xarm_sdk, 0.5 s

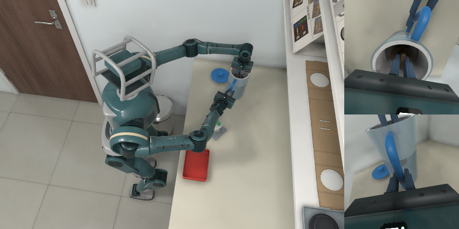R 565 243 115, 48 82 -31, 87 -50 -1, 16. L 609 320 176, 1 0 -100, -94 35 -1, 11. Base. Camera 259 -766 1548, -2 51 -86, 100 3 0
right.set_servo_cartesian([565.1, 243.1, 115.5, -179.1, -71.9, 59.0])
right.set_gripper_position(121)
left.set_servo_cartesian([608.8, 320.0, 176.2, -179.7, 0.2, -110.7])
left.set_gripper_position(87)
base.move(0.0, 0.0, 0.0)

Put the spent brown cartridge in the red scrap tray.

right.set_servo_cartesian([565.0, 242.9, 115.3, -178.1, -72.0, 58.1])
right.set_gripper_position(0)
left.set_servo_cartesian([609.1, 320.3, 215.0, -179.8, 0.4, -110.9])
left.set_gripper_position(1)
base.move(-0.2, 0.0, 0.0)
